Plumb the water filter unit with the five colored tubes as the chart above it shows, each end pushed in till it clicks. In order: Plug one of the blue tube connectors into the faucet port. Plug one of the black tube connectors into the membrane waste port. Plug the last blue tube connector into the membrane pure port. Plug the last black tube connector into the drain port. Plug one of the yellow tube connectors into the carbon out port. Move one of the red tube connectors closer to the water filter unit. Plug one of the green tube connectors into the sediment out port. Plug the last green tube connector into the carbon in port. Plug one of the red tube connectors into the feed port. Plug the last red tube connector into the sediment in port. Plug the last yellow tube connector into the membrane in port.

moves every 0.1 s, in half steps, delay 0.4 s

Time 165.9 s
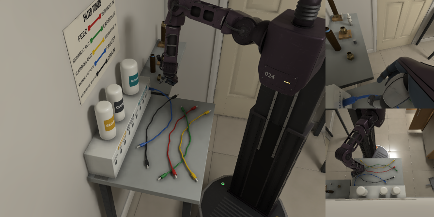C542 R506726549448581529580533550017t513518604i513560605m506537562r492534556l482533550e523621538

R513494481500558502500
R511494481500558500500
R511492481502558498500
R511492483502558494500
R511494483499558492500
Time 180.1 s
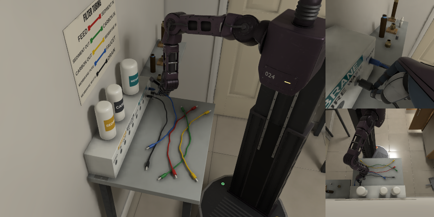C542 R493741539449586500524514596000t513529605i514546606m505537562r491534555l482532550e518638531

R484498499t501512496i502486495m500500497r500500498l500500498
R476496502t502514495i503484494r500500498l500500498
R470496502t503517494i503481492m500500497r500500498
R468496502t506519493i504479491r500500498l500501498
R468496502t507520492i504477489m500500498r500501498
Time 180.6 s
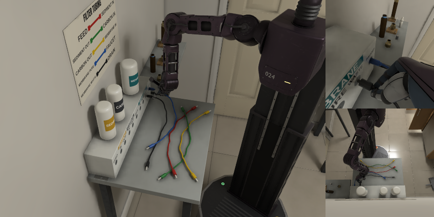C542 R492741539449586500524514596000t512530605i514546606m505537558r491534552l483533547e518638531

Rt507522491i504475488m500501498
Rr500501498l500501499
hold
Rm500500499r500501499l500501499
hold
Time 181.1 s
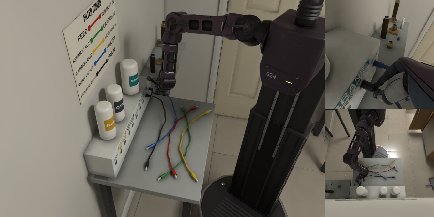C542 R489740540449586500524514596000t507532604i513547606m505537555r492534549l482534544e518637531

hold
R484500499
R492500499
R498500498
R502498498
R504498498
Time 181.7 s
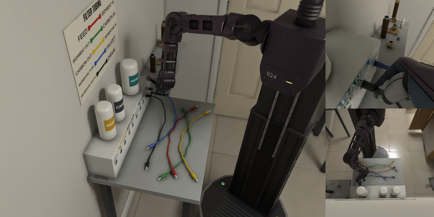C542 R489740540450586500525514596000t507532604i513547606m505538553r492536547l482535543e518637531

hold
hold
hold
Rt507520492i504476489
Rt506510496i502487494m500499503r500500501l500500501
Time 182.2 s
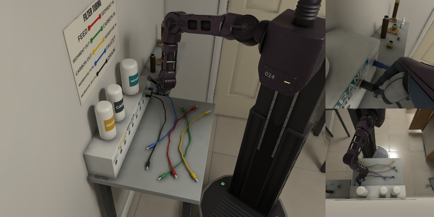C542 R490740540449586500524514596000t508532604i514546606m505538553r492536547l482535543e518637531

Rt505496500i500504499m500500506r500499503l500499503
Rt505488501i499513499m500499508r500499505l501498506
Rt505487501i499514499m500500506r500499504
Rt503489500m500500504
Rt500496500i499504500r500500502
Rl500500501
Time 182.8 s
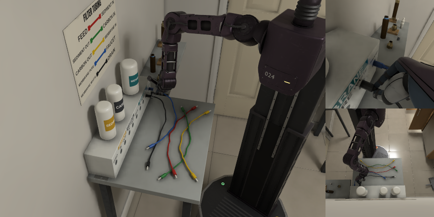C542 R490740540449586500524514596000t508530604i514547606m505537555r492535548l482535544e518637531

Rt499501500i500499500r500500502l500500501
hold
R506496498
R512484495500502500500r500500501
R517466491498506500500
R525448480496516502500
